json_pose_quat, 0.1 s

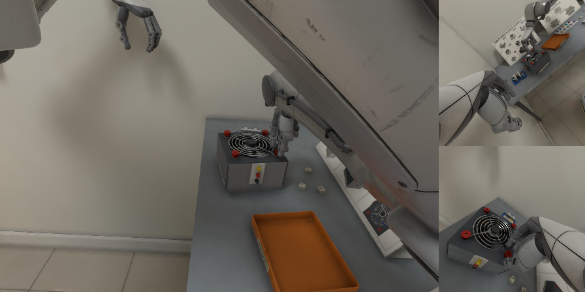R 542 -213 113, 2 3 -100, 76 65 3, 23, tips 15 31 134, 26 70 135, 6 70 135, -11 43 71. L 502 256 270, 0 0 -100, -56 83 0, 49, tips 13 -18 134, 25 -84 135, 6 -84 135, -11 -84 131. Base. Camera -1 -447 438, 69 52 -50, 63 -77 7
{"right": {"position": [0.542, -0.213, 0.113], "rotation": [0.001, 0.418, 0.908, 0.018], "gripper": 0.023, "thumb": [0.015, 0.031, 0.134], "index": [0.026, 0.070, 0.135], "middle": [0.006, 0.070, 0.135], "ring": [-0.011, 0.043, 0.071]}, "left": {"position": [0.502, 0.256, 0.270], "rotation": [0.001, 0.292, -0.956, 0.002], "gripper": 0.049, "thumb": [0.013, -0.018, 0.134], "index": [0.025, -0.084, 0.135], "middle": [0.006, -0.084, 0.135], "ring": [-0.011, -0.084, 0.131]}, "base": [0.000, 0.000, 0.000]}

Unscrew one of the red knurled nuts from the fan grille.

{"right": {"position": [0.543, -0.213, 0.112], "rotation": [0.014, 0.632, 0.774, 0.018], "ring": [-0.011, 0.044, 0.071]}, "left": {"middle": [0.007, -0.084, 0.135]}}
